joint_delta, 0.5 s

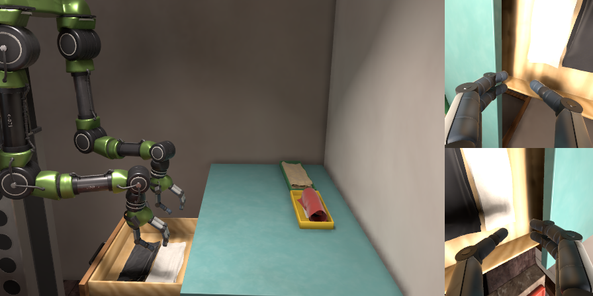R joints -14 -11 102 3 -101 15, 427 -144 827, 49 0 -87, 87 -1 49, 36, tips 0 -27 145, 12 26 146, -12 26 147. L joints -21 -5 99 5 -107 21, 445 95 844, 45 -1 -90, -90 1 -45, 36, tips 0 27 145, 12 -26 146, -12 -26 146. Torso joints 721. Base. Camera 702 -1248 1491, -5 96 -28, 100 5 -1

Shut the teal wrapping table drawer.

R349345622463654649501t500500500m500500500 L627433617462487371500t500500500i500500500m500500500 B500500500
